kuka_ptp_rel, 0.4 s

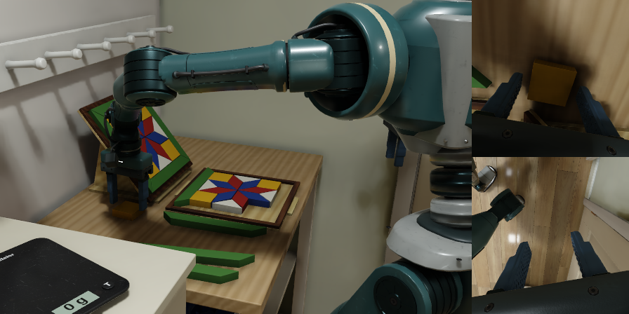R joints 20 53 -37 135 57 -105 -4, 301 -229 110, 0 1 -100, 88 -47 0, 52. L joints 79 53 -109 68 94 -62 140, 508 413 34, 0 0 -100, 82 57 -1, 70. Torso joints 389. Base. Camera -564 813 567, 79 -51 -35, -53 -85 4

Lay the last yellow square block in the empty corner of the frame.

L: PTP_REL {A1 -0.87, A2 -0.98, A3 0.10, A4 -1.48, A5 0.01, A6 0.35, A7 0.05}
